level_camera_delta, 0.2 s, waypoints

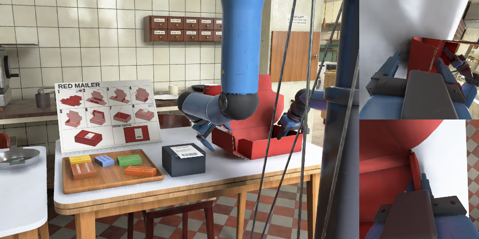R 436 382 1325, -21 87 46, 91 0 41, 14. L 151 337 1193, 55 70 46, 64 -71 29, 94. Base. Camera 1165, 0 22 98, 100 0 0

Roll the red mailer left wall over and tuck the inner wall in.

R500505500503499502496 L519514510500500500500 B500500500
